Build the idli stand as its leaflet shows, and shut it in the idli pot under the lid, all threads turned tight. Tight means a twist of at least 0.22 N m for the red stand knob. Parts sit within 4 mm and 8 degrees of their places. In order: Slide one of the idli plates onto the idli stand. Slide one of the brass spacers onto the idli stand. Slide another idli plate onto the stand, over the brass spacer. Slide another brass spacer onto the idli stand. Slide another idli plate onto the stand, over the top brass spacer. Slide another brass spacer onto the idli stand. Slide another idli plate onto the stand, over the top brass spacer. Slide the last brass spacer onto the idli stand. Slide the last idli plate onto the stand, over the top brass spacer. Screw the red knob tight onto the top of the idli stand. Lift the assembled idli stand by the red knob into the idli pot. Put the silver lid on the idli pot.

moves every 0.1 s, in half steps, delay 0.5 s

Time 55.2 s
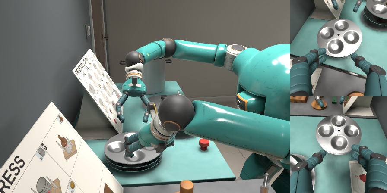C522 R487596447498574433401489492064t500459646i512540647m488540647e526555551 L500596395473574561595511529063t500541646i512461647m488460647e588564345

R501528496e499506498 L501532502
R500520498 L502522500
R501510494 L499510506
R503502488 L497502514
R501500486 L496500516
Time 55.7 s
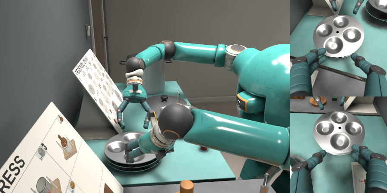C522 R488604445498574433401490492064t500459646i512540647m488540647e525558549 L500603397473574561595511529063t500541646i512461647m488460647e588568345

R502498484 L497498514
R503488488 L499488512502502500500
R503474495 L500474508
R506458499 L504458511
R510442502500498500500 L507444516m500502500e498470501
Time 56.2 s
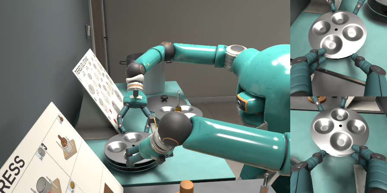C522 R488607443498574433401489492064t500459646i512540647m488540647e525559548 L500607399473575561595511529064t500541645i512461647m488460647e588569345

R515422508 L510424521
R518406512t500500499i500499500 L515406524
R526406522 L523404534
R533410533m500499500 L531410544502502500500m500502501
R542426547500496500500e524462547 L544428558502500500500
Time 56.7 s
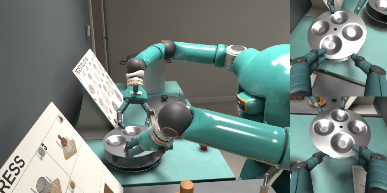C522 R488601443497574433401489492065t500459646i512540647m488541647e525556548 L500600400473574561595510529064t500541645i512461647m488459646e587567346

R550446559500492500500e531470559 L555446571502496500500e507484497
R556468567500490500500m500498500 L564468579502496500500e520472492
R561486572500490500500 L567488581502498500500m500502500e520474492
R563492572500492500500t500500501 L567492581502498500500e514482495
R561500572502492499500 L567498583502496500500e504488499
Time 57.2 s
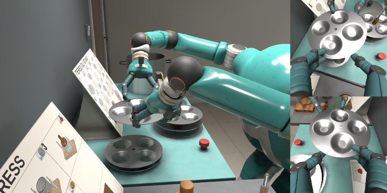C522 R495577450497574433401490492065t500459645i512540646m488540646e528546554 L506577408473575561595510530064t500541645i512461647m488459647e588557346

R561496572500492500500 L569496582504496501500e497482503
R563498572500492500500 L569498582504498501500e489482510
R561502572500492498500t500501500 L566502579502498500500
R557504565500492498500 L559504573
R544508547m500499501 L544506556
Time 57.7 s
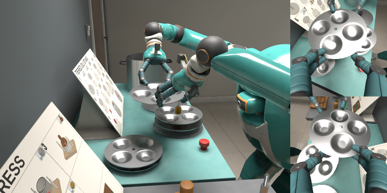C522 R511571472501574433402489486065t500458646i512540646m488540646e542541577 L525572430469575559593511536064t500541646i512461647m488460647e593550344

R530506530i500499501 L528504537
R515504514 L514504520
Rt500501500 L504500509
Rm500499500
Lm500500501
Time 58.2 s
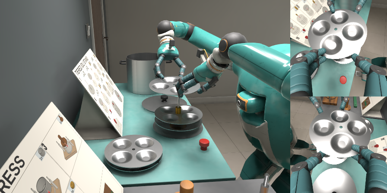C522 R525572489504574433402489482065t500458646i512540646m488540646e557540592 L540573448467575558592511539064t500541646i512461647m488461647e590546347

R503502495i500499500 L501500504
R506512493 L502510500
R508522492m500499499 L504520499502502500500m500499500
R508524492 L504522499
R506522493i500499499 L502520500
R503518495 L501518502
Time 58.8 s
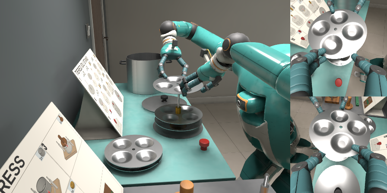C522 R528573493505574433402490482064t500459646i512540647m488540647e562540595 L542573451467575558592511539064t500541646i512461647m488461647e587546348

R503516495 L501516502m500501500
R503514497t500502499 L500514502
R503512497 L499512504e500500498
R503508497
Rt500501500i500498501
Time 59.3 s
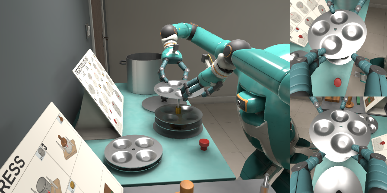C522 R529578492505574433402490482064t500459646i512540646m488540646e562541595 L543579450467574558592510539064t500541646i512461647m488459647e589548347

hold
hold
R503508497t500498501i500501501m500502501 L499506504t500502500i500497500m500498500
R503520497 L501518504
R503532497t500497500 L501532504i500498500m500498500
